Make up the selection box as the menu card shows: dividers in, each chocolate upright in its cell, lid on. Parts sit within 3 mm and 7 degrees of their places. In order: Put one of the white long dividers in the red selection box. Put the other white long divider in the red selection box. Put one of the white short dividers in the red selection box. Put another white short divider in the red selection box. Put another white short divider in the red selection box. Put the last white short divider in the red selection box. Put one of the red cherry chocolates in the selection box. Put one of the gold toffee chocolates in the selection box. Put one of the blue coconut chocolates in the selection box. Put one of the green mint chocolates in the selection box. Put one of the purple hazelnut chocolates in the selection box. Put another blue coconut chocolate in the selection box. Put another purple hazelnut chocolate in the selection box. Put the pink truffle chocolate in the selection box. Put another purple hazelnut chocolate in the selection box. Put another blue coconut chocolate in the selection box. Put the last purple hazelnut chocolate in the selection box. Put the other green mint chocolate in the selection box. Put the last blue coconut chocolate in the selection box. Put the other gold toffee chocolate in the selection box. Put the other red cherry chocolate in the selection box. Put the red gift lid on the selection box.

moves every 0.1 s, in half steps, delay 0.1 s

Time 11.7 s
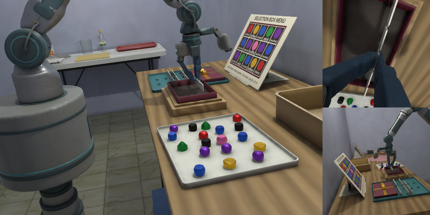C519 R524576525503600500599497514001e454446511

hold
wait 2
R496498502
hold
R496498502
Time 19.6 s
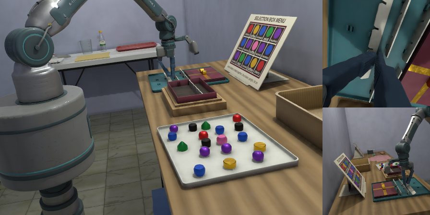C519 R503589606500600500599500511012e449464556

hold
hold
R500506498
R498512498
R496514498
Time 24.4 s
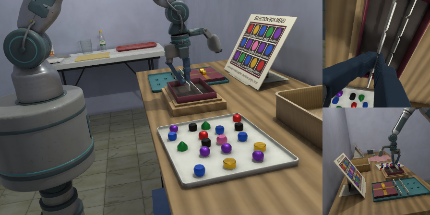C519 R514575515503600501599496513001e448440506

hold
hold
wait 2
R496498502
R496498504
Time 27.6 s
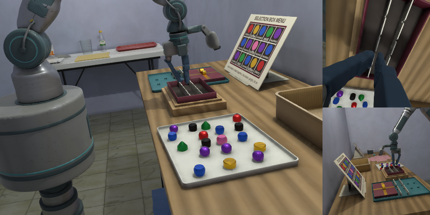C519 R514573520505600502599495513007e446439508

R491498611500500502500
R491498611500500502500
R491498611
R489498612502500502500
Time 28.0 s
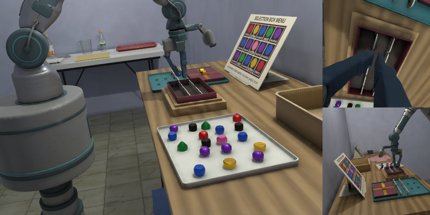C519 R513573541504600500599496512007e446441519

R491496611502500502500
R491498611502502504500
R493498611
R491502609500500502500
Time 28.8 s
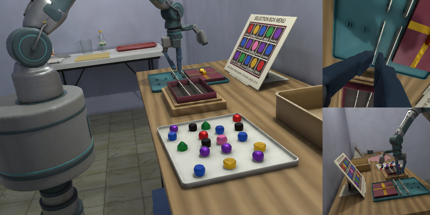C519 R510578585500600499599500511007e449454542

R498526502
hold
hold
hold
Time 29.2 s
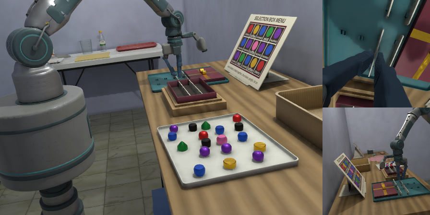C519 R510584588500600500599500511007e451458545

hold
hold
R500498496
R499498494
hold
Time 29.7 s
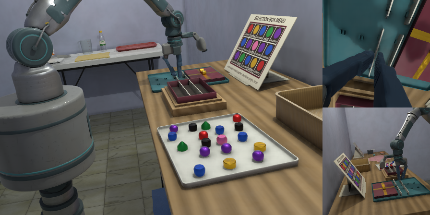C519 R510584588501600500599499511007e451457545

R500496498
hold
hold
R498510498
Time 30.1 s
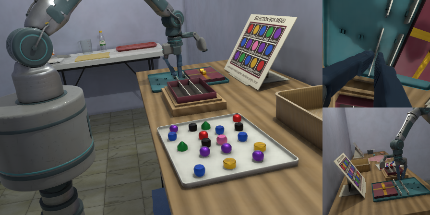C519 R510584588501600500599499511007e451457545

R498520498
R498528498
R500528498
R498522498
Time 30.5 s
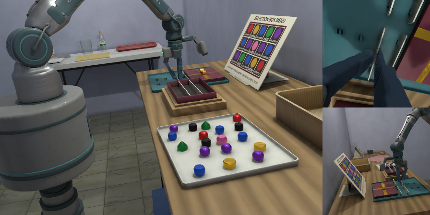C519 R510589588500600500599500511007e453459546

R498514498
R496506498
hold
hold
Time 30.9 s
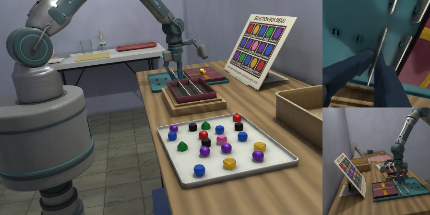C519 R510592588500600500599500511007e454461547

R500498498500500500493
R500498498
hold
hold
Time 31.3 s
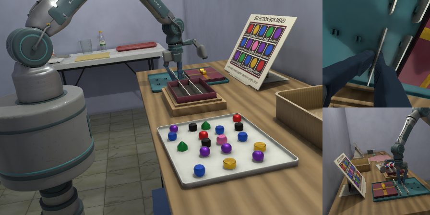C519 R510592588500600500599500511002e454462547

hold
hold
hold
hold
R498474498
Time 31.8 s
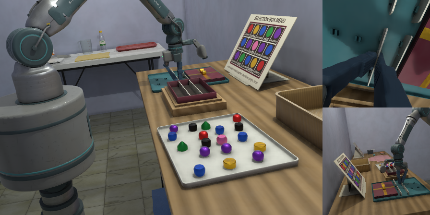C519 R510592588500600500599500511002e454462547

R498448498
R499418494500494500500
R500406484500486500500
R504424457502460500500
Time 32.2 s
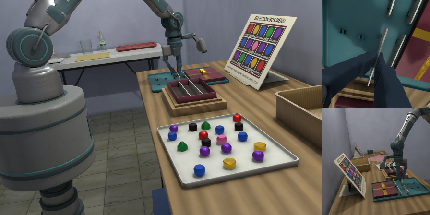C519 R510583588501600500599499512002e451456544

R507458431502436500500
R510486417500422500500
R510494415500420498500
R508498415500418498500
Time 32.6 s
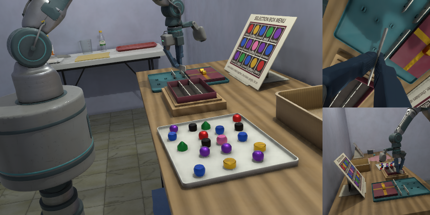C519 R512573576501600502586499550002e448448535

R510496417500418498500
R508498417500418498500
R510498417500420498500
R508498417500420498500
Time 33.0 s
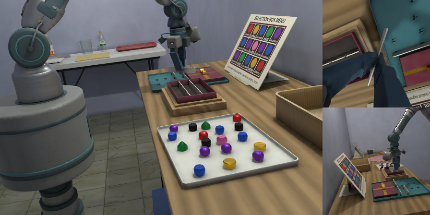C519 R513573559501600503543497590002e448445526

R508500421500424500500
R504512441500444500500
R503524466500466500500
R499520486
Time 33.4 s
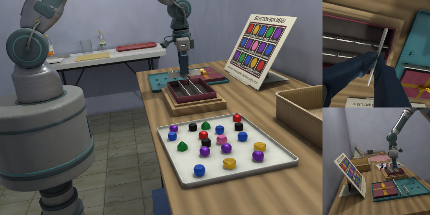C519 R515574543499600504493496600002e450444519

R498506496
hold
hold
R498498500500498500500
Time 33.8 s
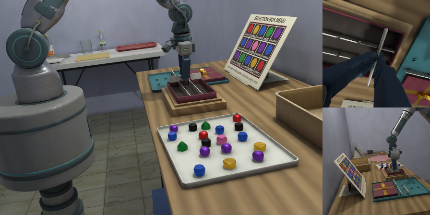C519 R515576541499600504487496599002e451445518

hold
R500502500
R500508500500500502500
R500516500
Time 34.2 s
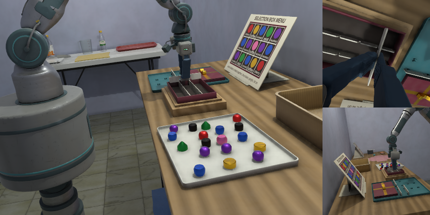C519 R515577541499600504486496599002e451445518

R500518500
R498518500
R498518500
R498520500
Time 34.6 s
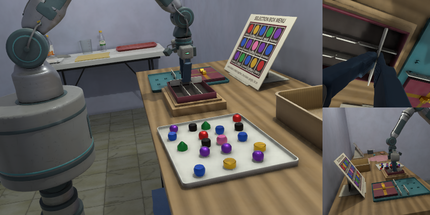C519 R516581541498600504486496599002e454447519

R498520500
R498516498500500500510
hold
hold
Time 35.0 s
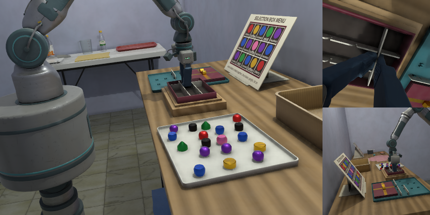C519 R516585541498600504486496599002e456449520

R498502500498500500504
hold
R498502500500500500500
hold
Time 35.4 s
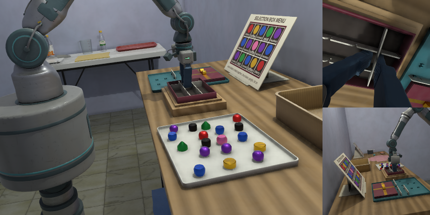C519 R516585541498600503486497599007e456450520

hold
hold
R498474500
R498446500
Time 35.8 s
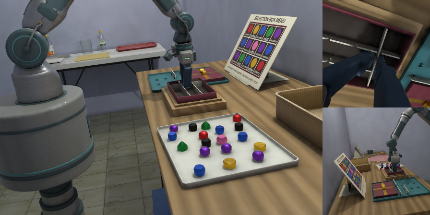C519 R516585541498600504486496599007e455449520

R498432500
R496442502500498500500
R494466523500488500500
R491488547500476500500
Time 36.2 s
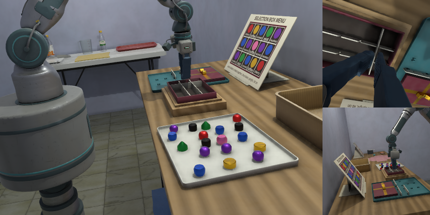C519 R516574542498600504486496599007e450444518

R488498578500460500500
R483498598500448498500
R482496608500442498500
R481496610500442498500
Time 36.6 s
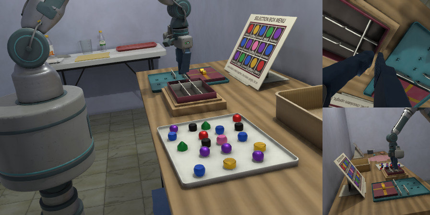C519 R514573556498600503460496592007e449445525

R483498610500442498500
R483500610500442498500
R483498610502444498500
R482496608502444498500
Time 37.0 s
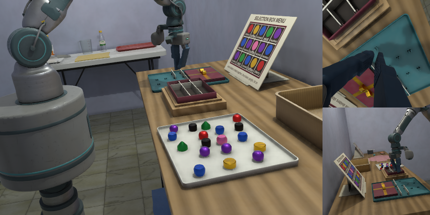C519 R511573579498600501426498567007e448450537

R482496608502442498500
R482498608500442498500
R482500608500442498500
R482502606502444498500
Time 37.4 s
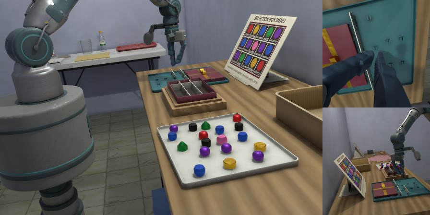C519 R508573602499600500405499531007e447457549

R485520596502450500500
R488542580502458500500
R493554549502472500500
R496546520502488498500
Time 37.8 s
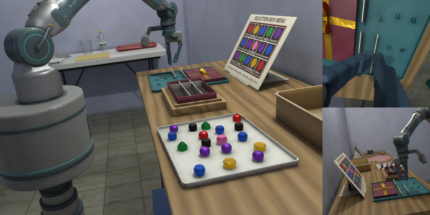C519 R505577623499600499400499494007e447468561

R498526500
hold
hold
R500496498
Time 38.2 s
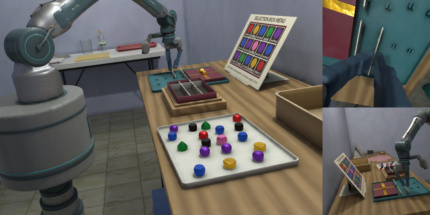C519 R504584626500600500401500489007e448473564

hold
R502498498
R504502496
R502518496
R500530496
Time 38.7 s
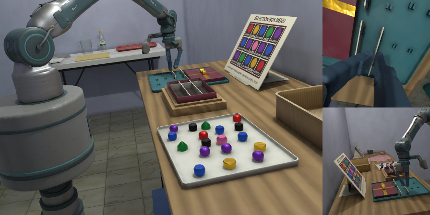C519 R505584626500600500401500489007e448473564

R500534498
R502528498
R502514498
R500502496
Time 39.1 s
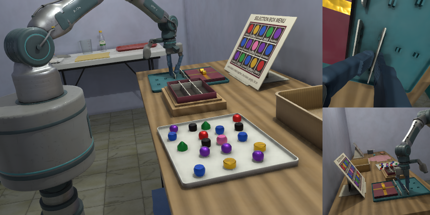C519 R505591626500600500401500489007e450477566

hold
hold
hold
R500498498500500500493
hold
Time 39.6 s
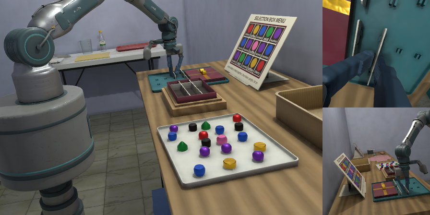C519 R505592625500600500401500489007e450477566

hold
hold
hold
hold
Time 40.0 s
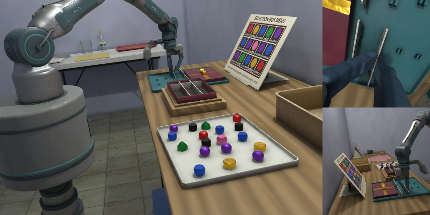C519 R505592625500600500401500489002e450477566

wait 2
R498474498
R498448496
R499416492500502500500
R502406480500508502500
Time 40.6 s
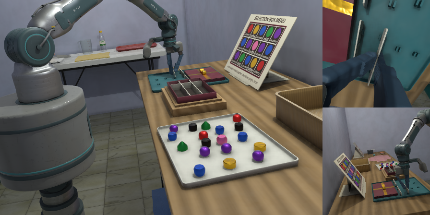C519 R505587626500600500401500489002e449474565

R507424447500524502500
R512458412500538502500
R514482392500546502500
R513492388500550502500
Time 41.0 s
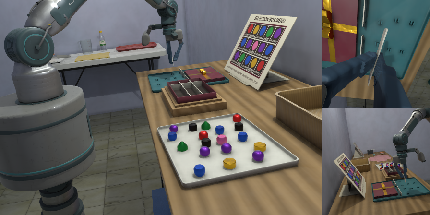C519 R507573616500600501400500505002e447463556

R513496388500552502500
R513498388500552502500
R513498388500550500500
R513498388498550500500
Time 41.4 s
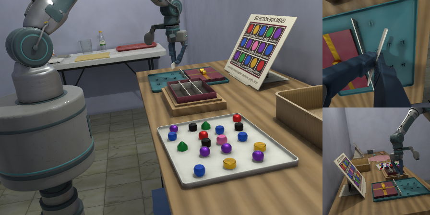C519 R509573593499600502409498541002e448453544

R515496390498550502500
R515496390500552502500
R513498388500552500500
R513498388500550500500
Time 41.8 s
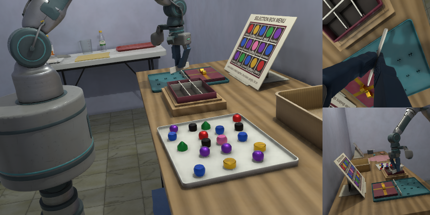C519 R512573570498600503430497571002e448448532

R513498388500550502500
R513496390500550502500
R514498392498550500500
R512500398498546500500
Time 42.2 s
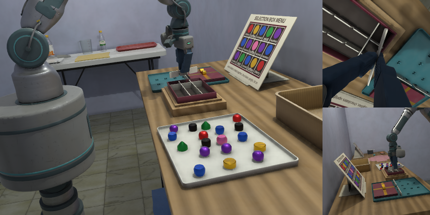C519 R515572547499600504461496592002e449444520

R509512425498534500500
R504524455498520500500
R500520484498508500500
hold
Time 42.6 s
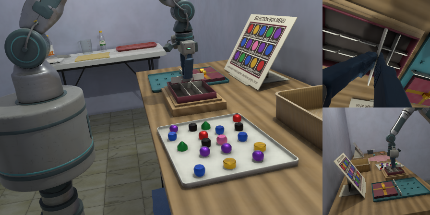C519 R517576530499600504486496599002e452444513

hold
hold
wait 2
R496498502
hold
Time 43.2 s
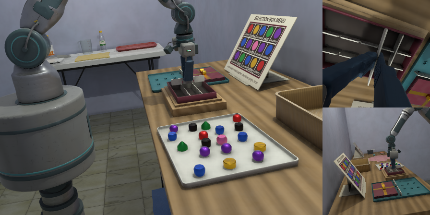C519 R517576530499600503486496599002e452444513

hold
hold
R498504500
R498512500502500500500
